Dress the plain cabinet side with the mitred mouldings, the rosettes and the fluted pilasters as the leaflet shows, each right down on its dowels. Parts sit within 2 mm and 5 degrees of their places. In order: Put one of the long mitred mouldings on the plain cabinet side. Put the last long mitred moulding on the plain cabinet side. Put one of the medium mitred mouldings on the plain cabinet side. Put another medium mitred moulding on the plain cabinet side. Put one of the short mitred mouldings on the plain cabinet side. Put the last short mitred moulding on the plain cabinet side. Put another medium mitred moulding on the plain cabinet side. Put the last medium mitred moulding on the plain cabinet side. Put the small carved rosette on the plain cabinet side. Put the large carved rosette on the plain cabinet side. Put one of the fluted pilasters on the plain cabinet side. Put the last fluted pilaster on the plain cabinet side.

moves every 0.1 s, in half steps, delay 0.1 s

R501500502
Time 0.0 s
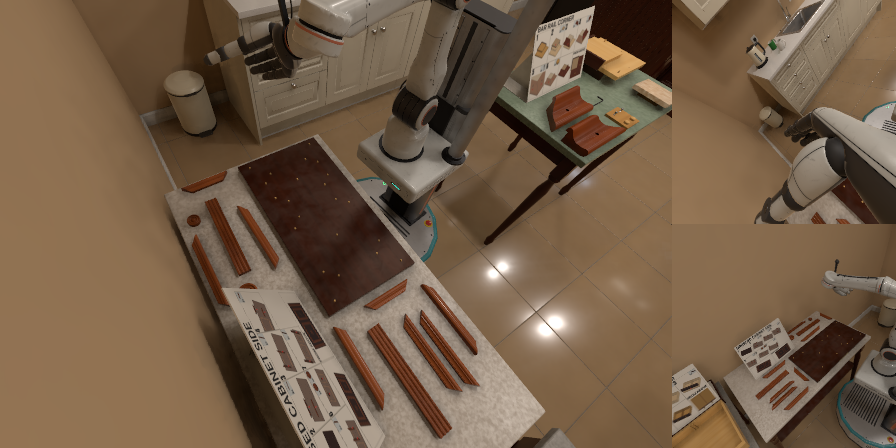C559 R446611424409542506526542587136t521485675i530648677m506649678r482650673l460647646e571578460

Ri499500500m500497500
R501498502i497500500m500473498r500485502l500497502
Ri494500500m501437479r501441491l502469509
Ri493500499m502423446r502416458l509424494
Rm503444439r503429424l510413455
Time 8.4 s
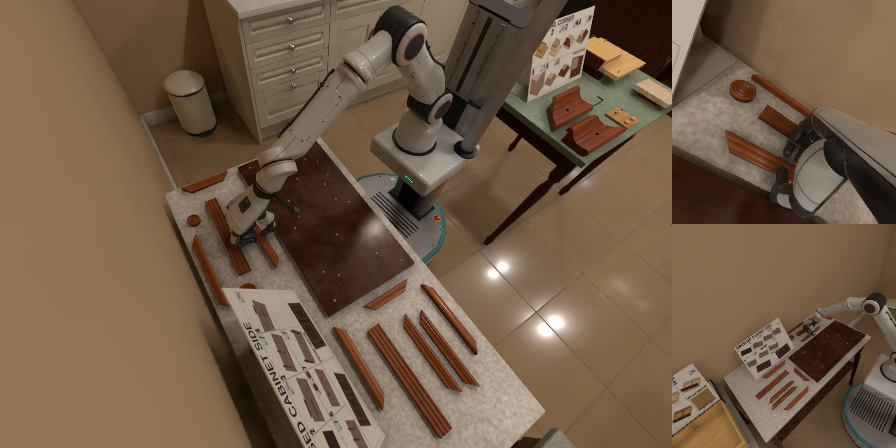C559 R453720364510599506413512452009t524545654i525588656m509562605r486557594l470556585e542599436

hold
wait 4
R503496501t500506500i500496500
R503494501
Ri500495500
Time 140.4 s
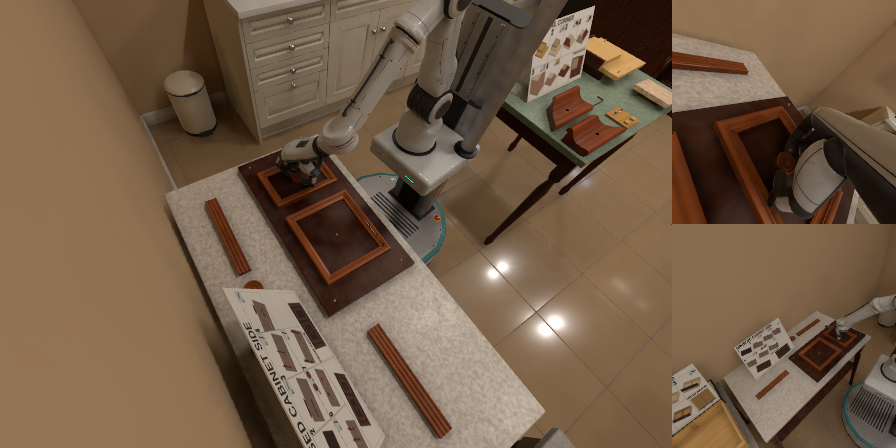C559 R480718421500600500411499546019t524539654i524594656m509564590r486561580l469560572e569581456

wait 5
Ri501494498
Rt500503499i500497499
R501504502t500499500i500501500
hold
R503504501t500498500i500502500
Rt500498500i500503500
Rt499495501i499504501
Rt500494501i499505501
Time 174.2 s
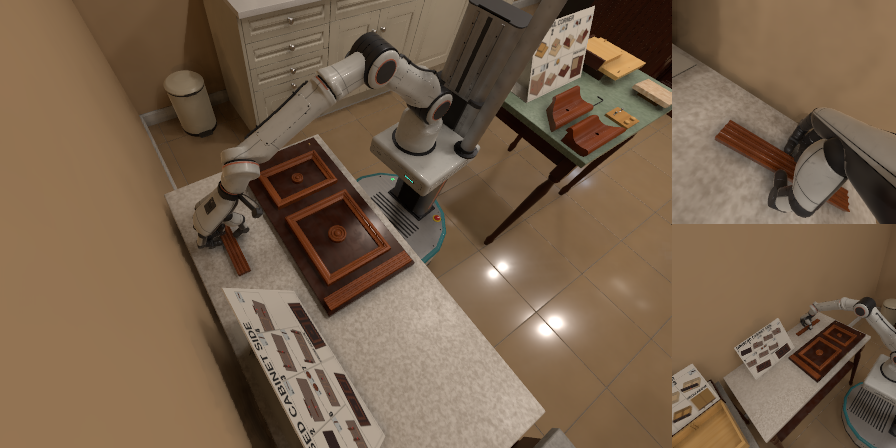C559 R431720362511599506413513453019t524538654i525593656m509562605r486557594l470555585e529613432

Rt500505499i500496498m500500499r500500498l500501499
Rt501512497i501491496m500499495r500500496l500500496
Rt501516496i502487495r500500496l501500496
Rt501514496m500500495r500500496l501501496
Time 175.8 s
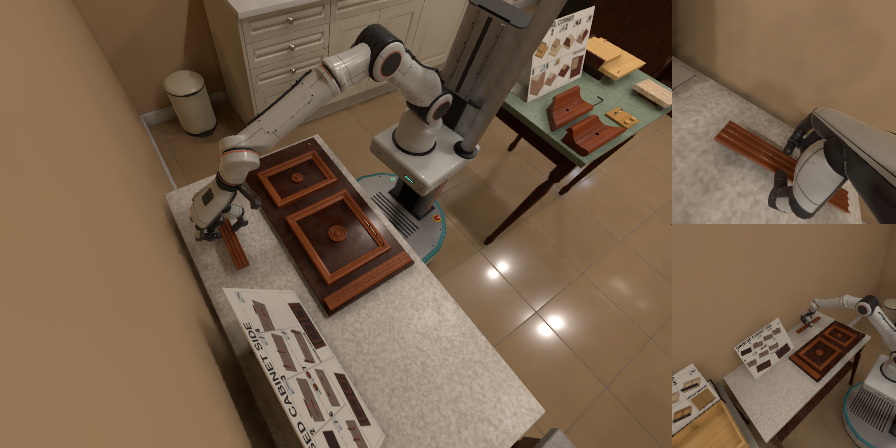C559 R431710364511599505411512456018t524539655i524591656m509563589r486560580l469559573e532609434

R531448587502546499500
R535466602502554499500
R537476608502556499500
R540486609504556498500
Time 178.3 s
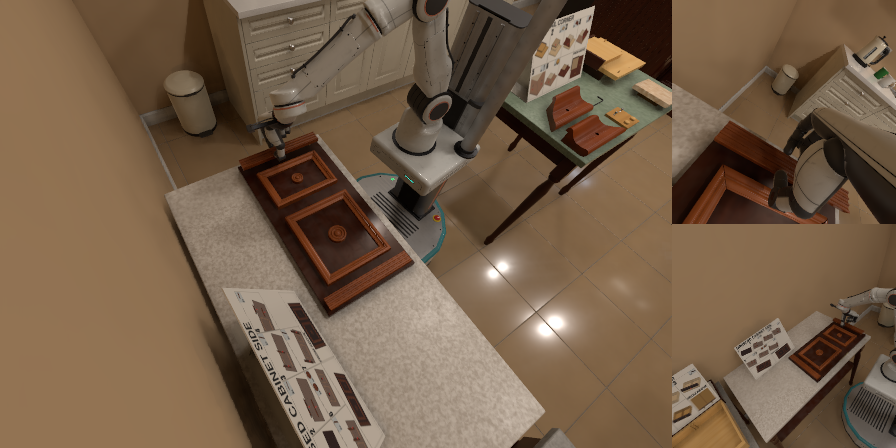C559 R459709443506599489451512586018t524539655i524591656m509563589r486561579l468560572e556585458

R502506506
R502500504
R502502504
R501502502
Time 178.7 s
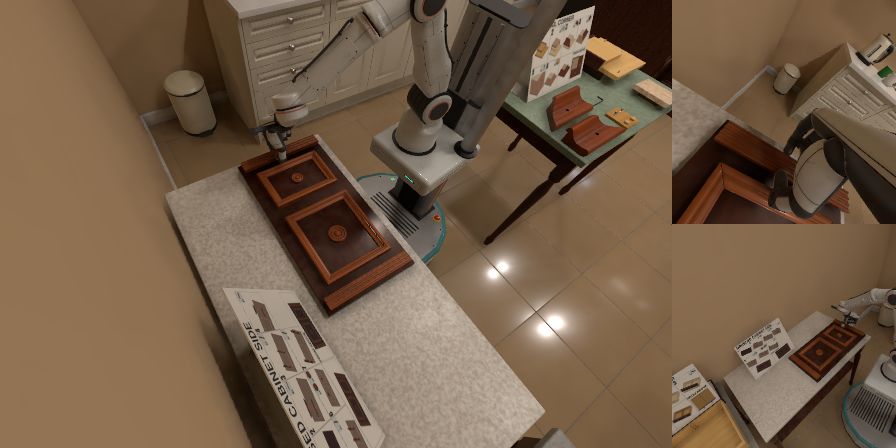C559 R459712444506599488450513586018t524539655i524591656m509563589r486561579l468560572e555585458

hold
hold
hold
R501500502
R499502503
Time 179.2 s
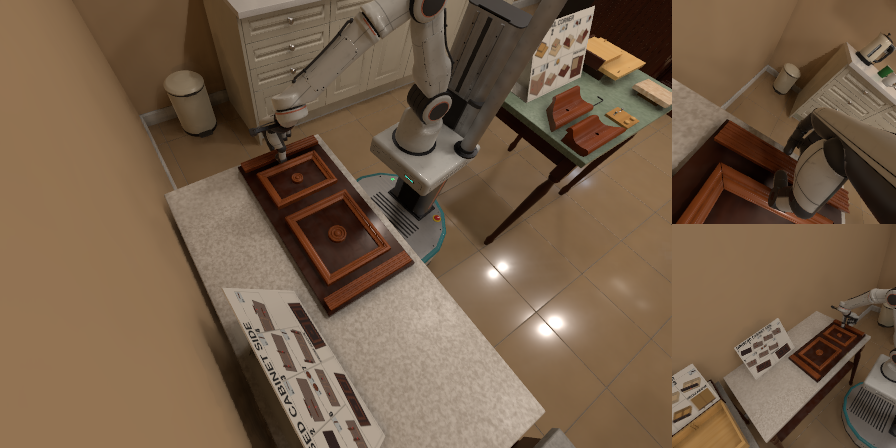C559 R459713444505599488450513586018t524539655i524591656m509563589r486561579l468560572e555585458

R497504503498498501500
R499504503
R501504502
R498504501
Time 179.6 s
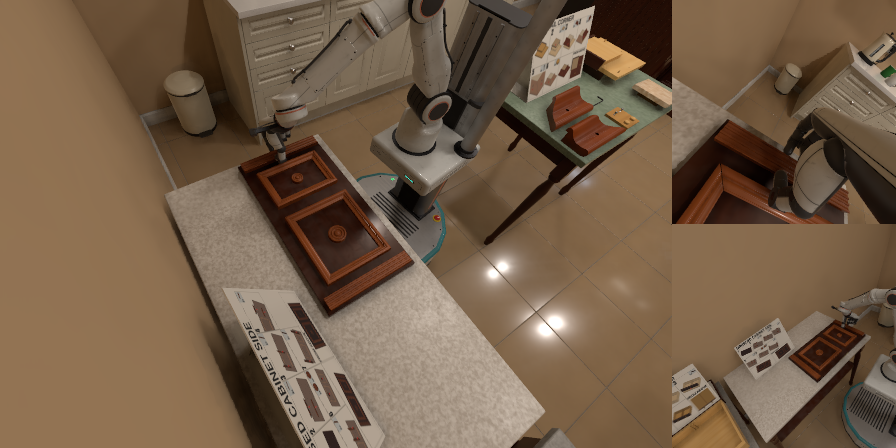C559 R459714445505599488449513585018t524539655i524591656m509563589r486561579l468560572e554585458

R498504501
R501502502
R502502499
R502504499
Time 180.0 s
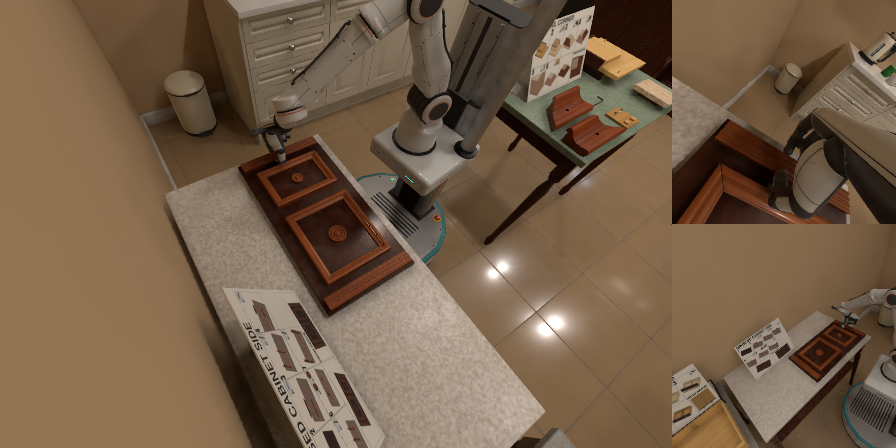C559 R458715445505599488449513585018t524539655i524591656m509563589r486561579l468560572e554586458

R503504501
hold
hold
R501498502
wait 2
Rt501515494i502488495m500501500
R502500499t500509496i501493497
Rt500501500i500499500m500499500
R502502499t500499500i500501500m500499500
Rt500498500
Rt500497500i500502500
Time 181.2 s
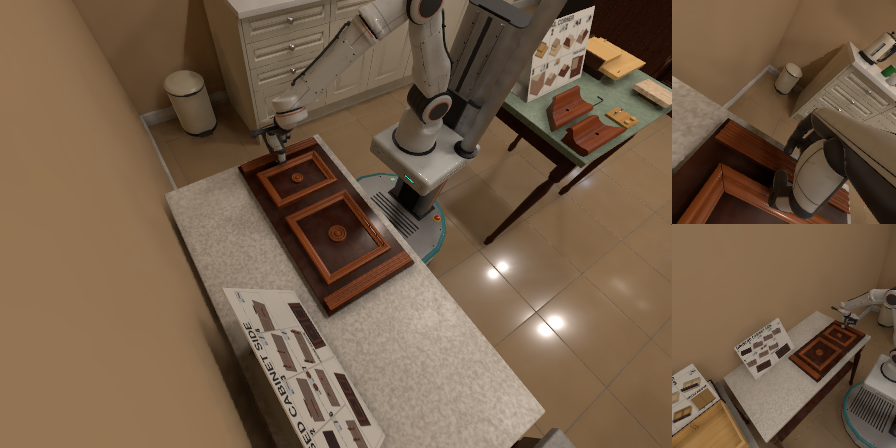C559 R458716445505599488449513585018t524539655i524592657m509563589r486561579l468560572e553586458

Rt500496500i500503500
Rt499494500i499508500m500499505r500498503l501498503
R501498502t500496500i499506500m500499508r500498505l500499505
Rt500498500m500499508r500497510l501497508
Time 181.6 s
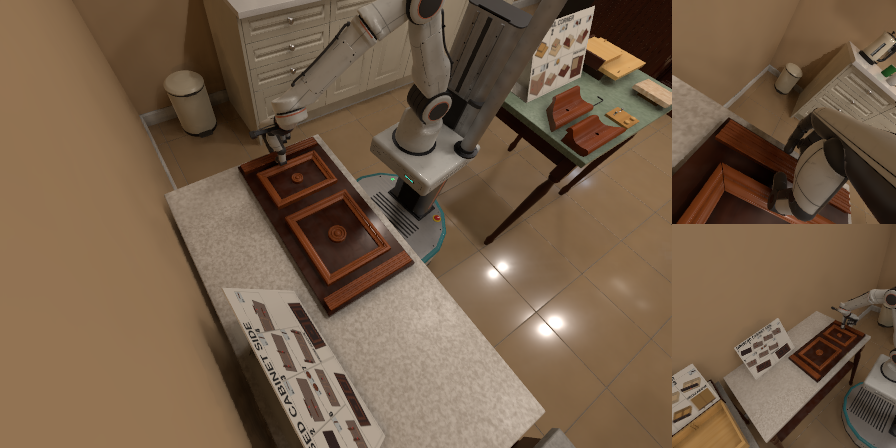C559 R459716445505599488449513585024t524534655i524596657m509563590r486561580l469559572e553586458

Rm500500509l501499504
Rm500500508r500500505l501499503
R503496501m500500506r500500503l500500502
R503492501t500501500m500500503r500500503
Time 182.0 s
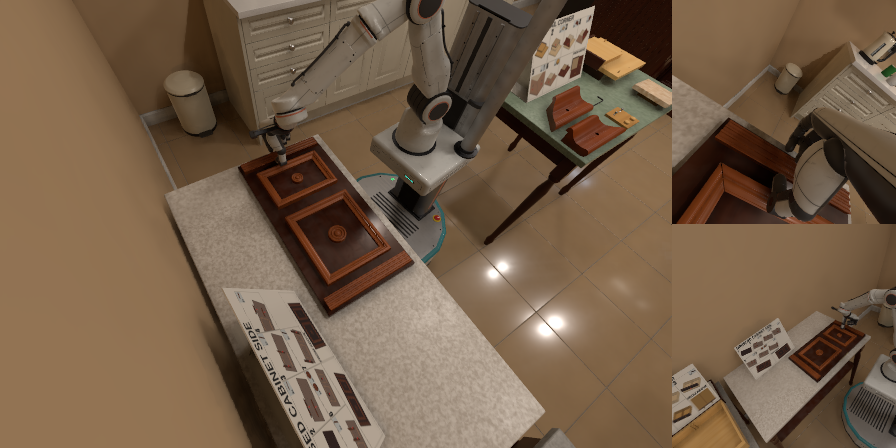C559 R458716445505599488449513585028t524532655i523600657m509562602r486558589l469557579e553586458

R503488501l500500502
R500482500m500500501r500500503l501500502
R500472500r500499502l501500502
R500456500500502500500
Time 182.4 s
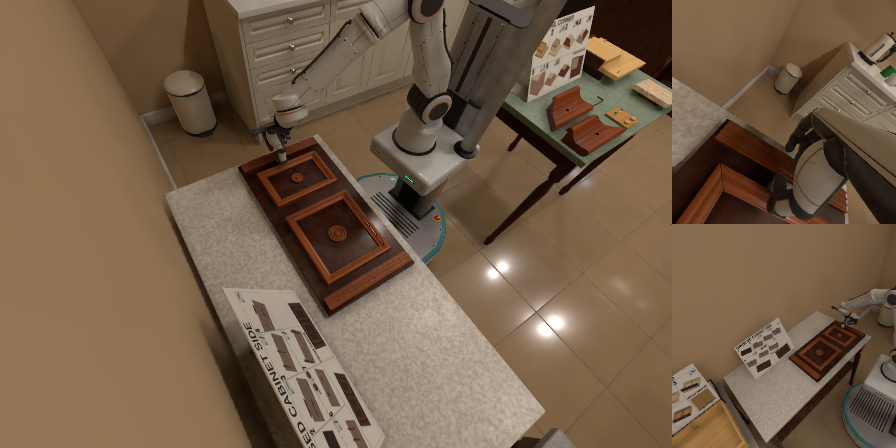C559 R459714445505599488449513585027t524533655i523600657m509562605r486558592l469557582e554585458

R503438501499502503500l500499501
R505416502498504505500l500499501
R512394503497510512500
R524384505495518519500l501499501
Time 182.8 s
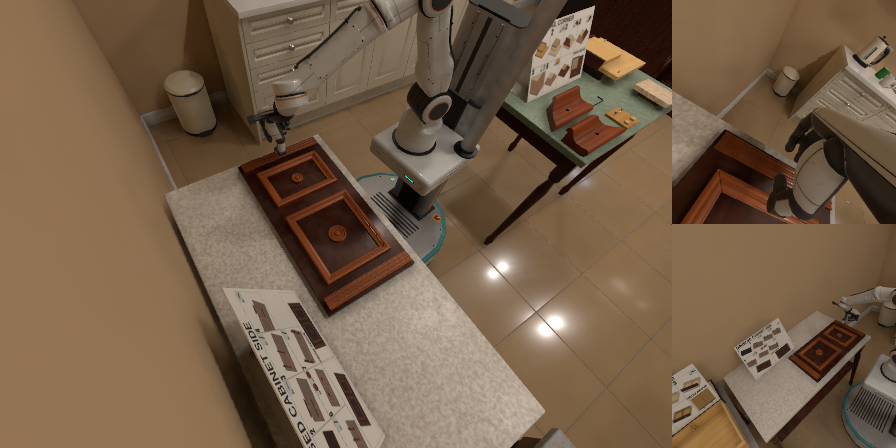C559 R459701445503599487450513586027t524533655i523600657m509562605r486557594l469556584e562582461

R545390509491526530500
R564408512486532539500
R579438516482536540500
R583464517481534536500
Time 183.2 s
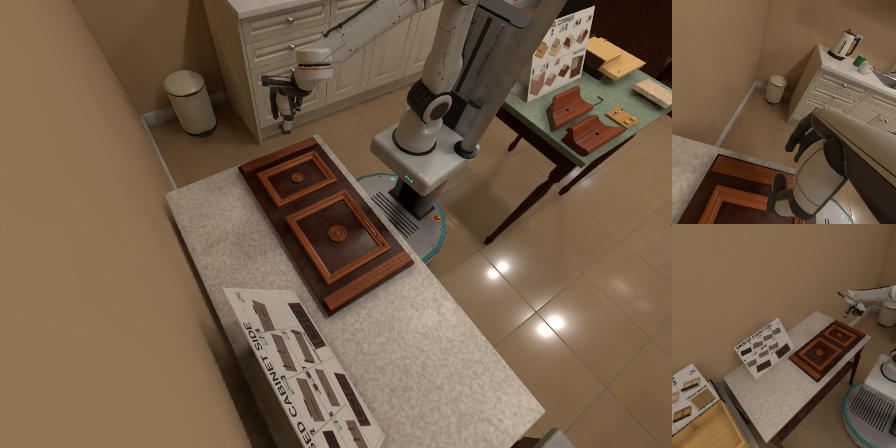C559 R466678446478596481464510593027t524533655i523600657m509562605r486557594l470555585e584578470

R581482516481530532500
R572494515483524527500
R555500511486516519500
R538502508490512513500
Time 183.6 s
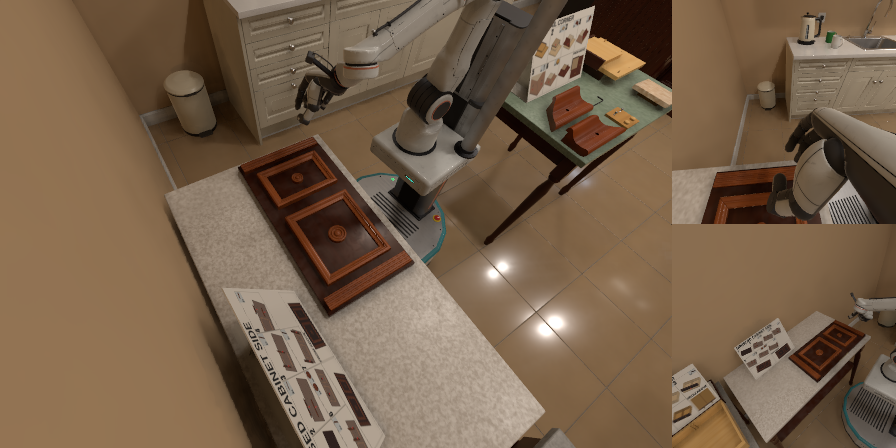C559 R480671449452585477481516597027t524533655i523600657m509562605r486557594l470555585e607581483

R518504506
R505504502
R498500501499500498500
hold
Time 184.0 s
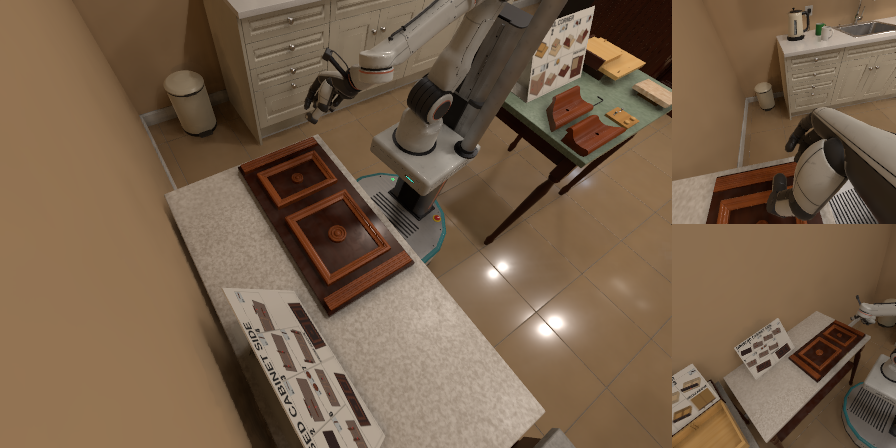C559 R486672450443579476486520597027t524533655i523600657m509562605r486557594l470555585e612583487

R500500500
Rt499497503i499503503
Rt496493512i498508513
Rt497490518i498512520
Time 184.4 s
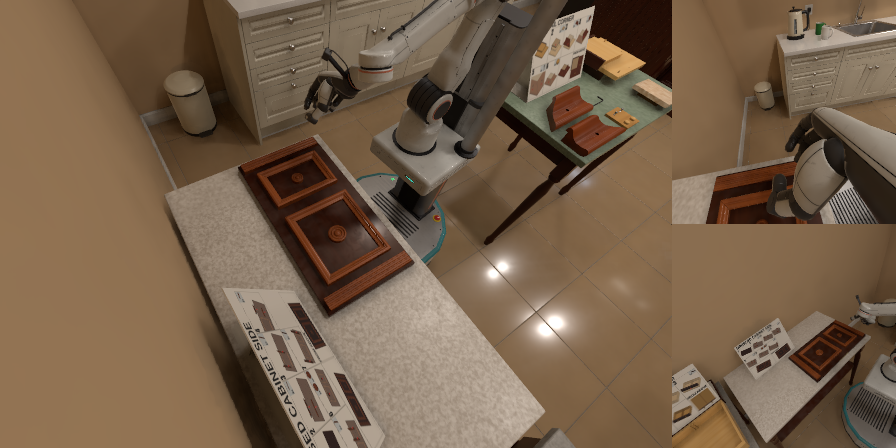C559 R486671450444579475486520597029t523531657i523602659m509562605r486557594l470555585e612583487

Rt502486517i500511515
Rt502487510i500513508
Rt501491503
hold
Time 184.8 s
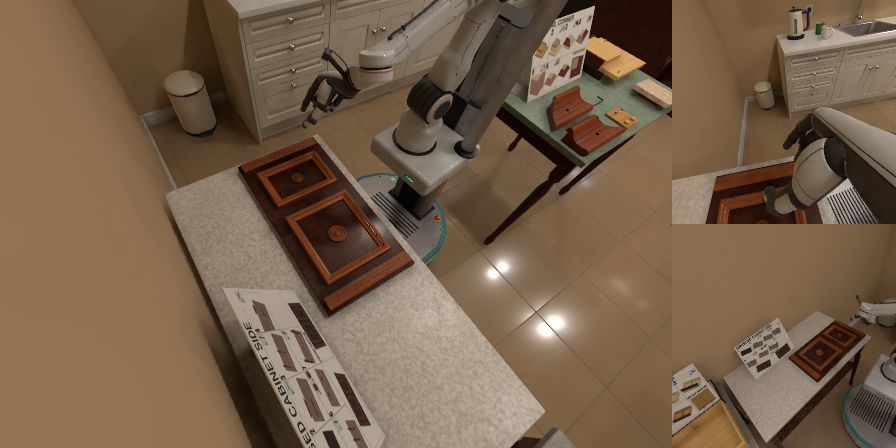C559 R486672450444579475486520597054t523515676i521619678m509562605r486557594l470555585e612583487

Rt499497500
hold
hold
hold
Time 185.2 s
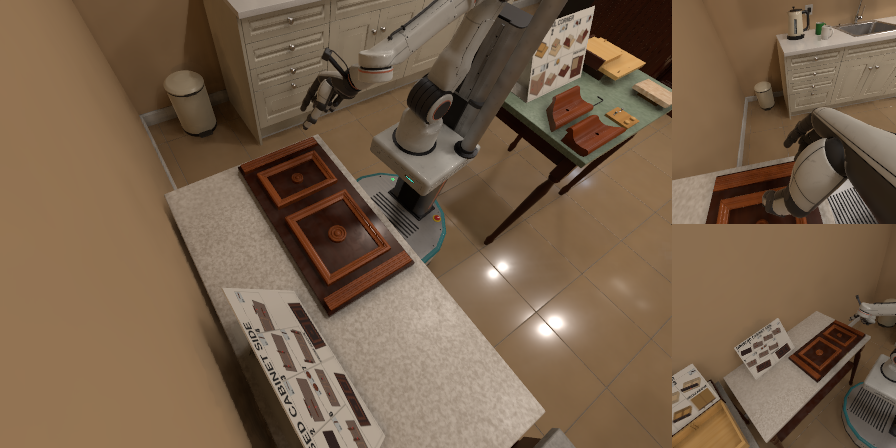C559 R486672450444579475486520597060t522511676i521622678m509562605r486557594l470555585e612583487

hold
hold
hold
R498500501
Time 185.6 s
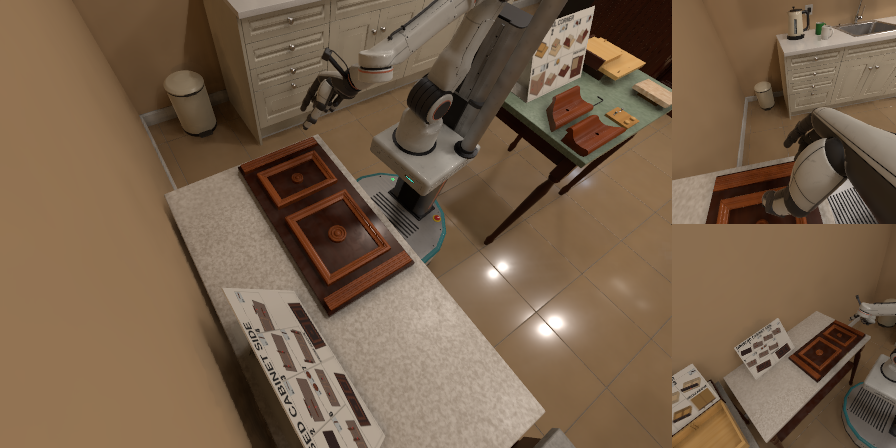C559 R486672450444579475486520597060t522511676i521622678m509562605r486557594l470555585e612583487

hold
hold
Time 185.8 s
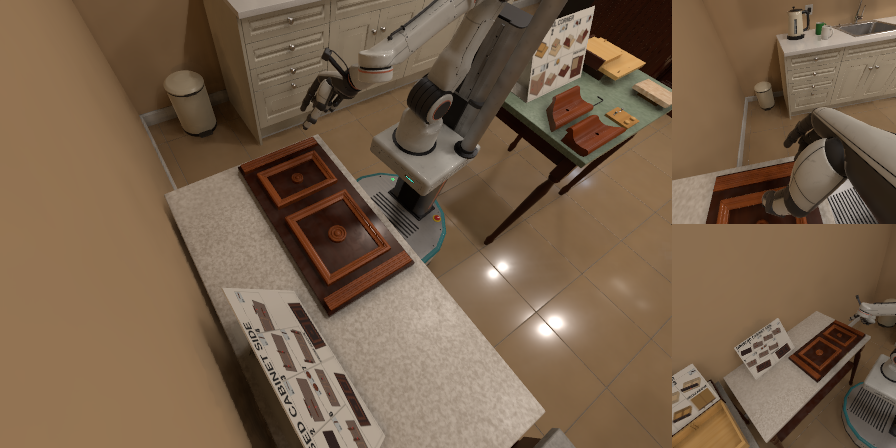C559 R486672450444579475486520597060t522511676i521622678m509562605r486557594l470555585e612583487

R500500500
done
